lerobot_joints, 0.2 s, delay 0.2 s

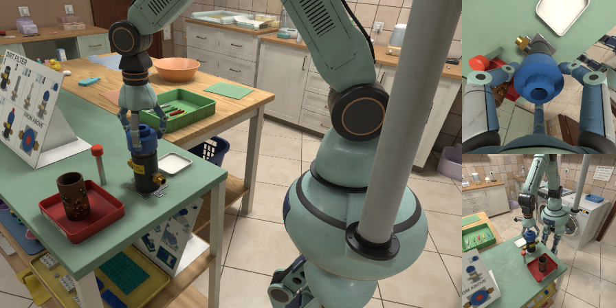R joints -8 26 101 -1 47 -163, 491 73 1005, 0 0 -100, -99 14 0, 70, tips 0 -43 146, 37 22 146, -38 22 146. Torso joints 312. Base. Camera 52 662 1391, 26 -81 -52, -94 -34 5
{"j1.pos": -8.4, "j2.pos": 26.2, "j3.pos": 101.3, "j4.pos": -0.8, "j5.pos": 47.4, "j6.pos": -163.0, "grip.pos": 50, "thumb_x.pos": 0.0, "thumb_y.pos": -42.6, "thumb_z.pos": 146.1, "index_x.pos": 36.6, "index_y.pos": 22.2, "index_z.pos": 146.4, "middle_x.pos": -38.2, "middle_y.pos": 22.2, "middle_z.pos": 146.4, "t1.pos": 311.9, "forward.pos": 0.0, "left.pos": 0.0, "turn_left.pos": 0.0}

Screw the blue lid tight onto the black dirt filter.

{"j1.pos": -8.4, "j2.pos": 26.8, "j3.pos": 101.6, "j4.pos": -0.8, "j5.pos": 46.6, "j6.pos": -163.0, "grip.pos": 39, "thumb_x.pos": 0.0, "thumb_y.pos": -12.2, "thumb_z.pos": 135.3, "index_x.pos": 0.2, "index_y.pos": -0.1, "index_z.pos": 128.8, "middle_x.pos": -0.9, "middle_y.pos": -1.3, "middle_z.pos": 129.4, "t1.pos": 311.9, "forward.pos": -0.2, "left.pos": -0.1, "turn_left.pos": 0.0}
